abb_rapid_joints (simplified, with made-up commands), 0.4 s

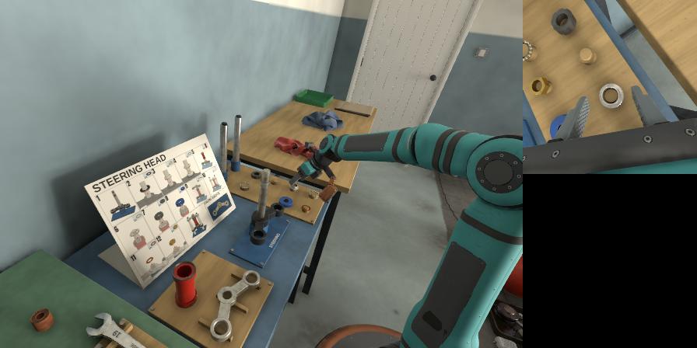R joints 22 2 116 26 39 138, 700 -192 55, 50 10 -86, 7 -99 -8, 62. Camera 124 575 642, 61 -59 -52, -64 -76 11
MoveAbsJ [22.1,1.5,116.0,26.3,39.3,138.0], v10, fine, tool0;
g_MoveTo 62.2;

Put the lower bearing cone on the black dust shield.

MoveAbsJ [21.5,3.3,117.5,28.0,36.1,136.3], v80, fine, tool0;
